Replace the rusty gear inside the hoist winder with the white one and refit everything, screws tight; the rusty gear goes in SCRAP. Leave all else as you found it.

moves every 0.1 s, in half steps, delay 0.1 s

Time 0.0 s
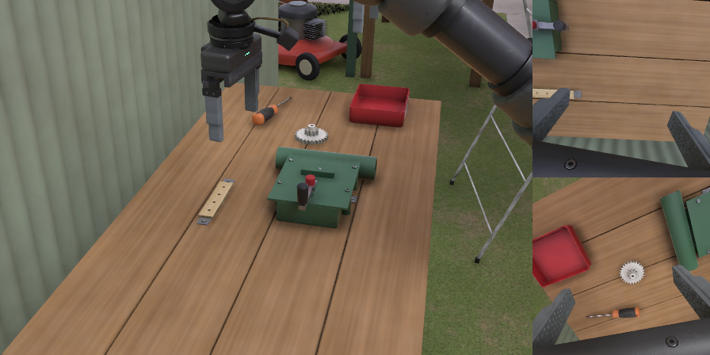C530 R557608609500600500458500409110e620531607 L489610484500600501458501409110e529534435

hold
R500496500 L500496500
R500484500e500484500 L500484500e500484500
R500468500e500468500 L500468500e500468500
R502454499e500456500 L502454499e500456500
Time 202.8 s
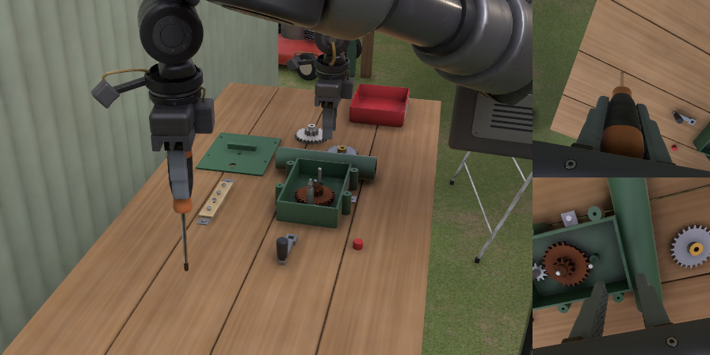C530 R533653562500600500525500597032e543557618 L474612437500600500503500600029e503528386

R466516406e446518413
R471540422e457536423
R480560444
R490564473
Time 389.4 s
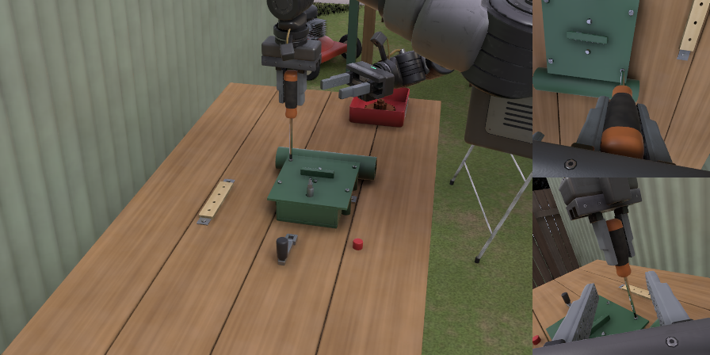C530 R535634579416500446446500584054e640597639 L514635565503600505410500543029e507544504

L501504499500602500500e519474510
L501504499500600500500
L501504499499602501500
L501504499499602501500e517494514
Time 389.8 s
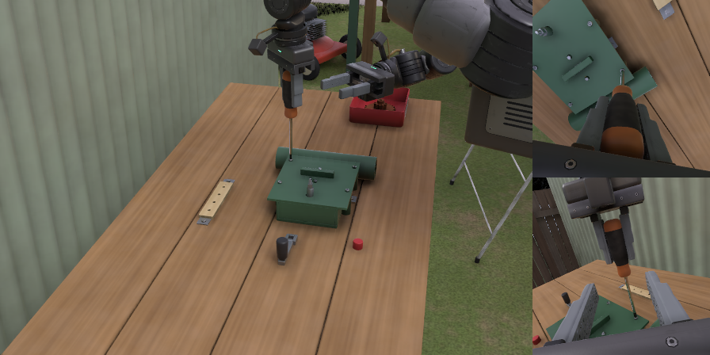C530 R535634579416500446446500584054e640597639 L514635565505600502461500592029e511539506

L500504497499602499500e509506511
L499504499499602499500e504514510
L499504499500602500500e506508508
L500504497500594500500
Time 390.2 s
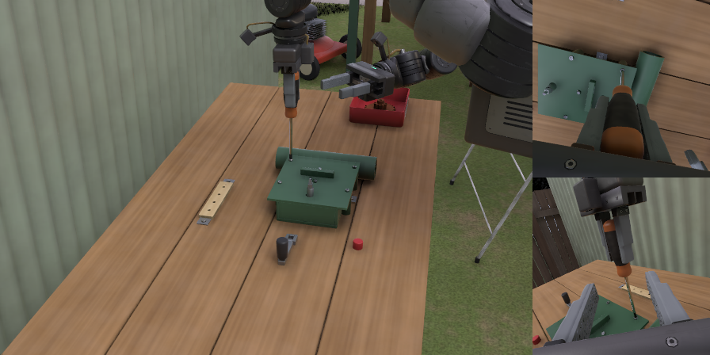C530 R536634579416500446446500584054e640597639 L515635565505600498533501594029e514538509

L499504499500562500500e506502506
L500504500
hold
hold
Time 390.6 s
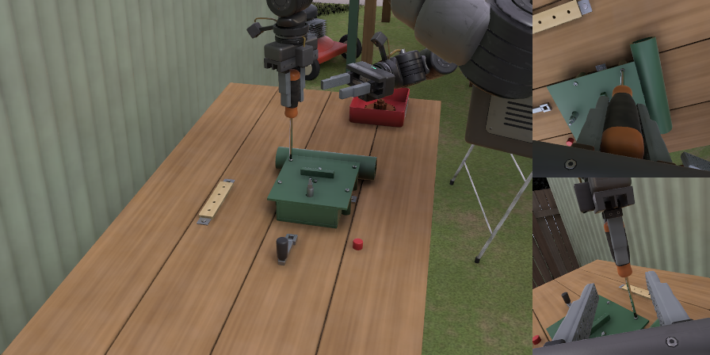C530 R536634579416500446446500584054e640597639 L514635565503600496570501571029e515539510

L500504500500532500500e501502501
L500504500500560500500e501508504
L500504500500572500500
L500504500499570499500e504502504
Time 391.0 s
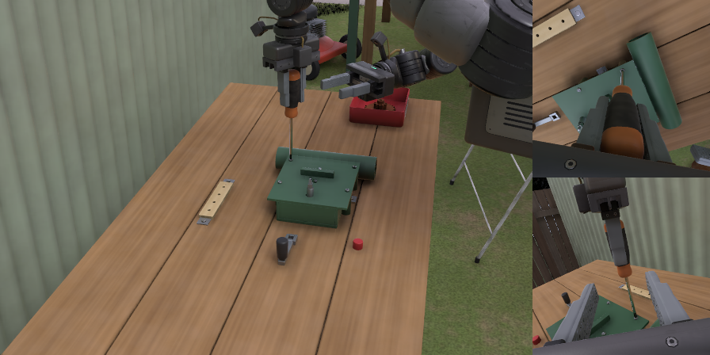C530 R536634579416500446446500584054e640597639 L514635565502600496583501556029e515539510

L500504500500546500500
hold
hold
L500504500500528497500e497506500
